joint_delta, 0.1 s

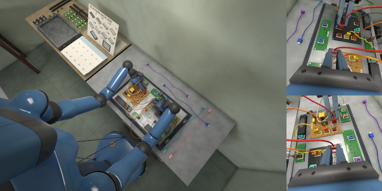R joints -6 27 80 45 -98 106, 592 -6 105, 0 71 -71, 100 0 0, 17. L joints 8 30 74 47 -106 95, 607 128 104, 0 -71 -70, -100 1 0, 17. Torso joints 648. Base. Camera 281 -269 1155, 24 31 -92, 71 -71 -6

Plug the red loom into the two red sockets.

R500500501500500500483 L500500501500500500483 B500500500
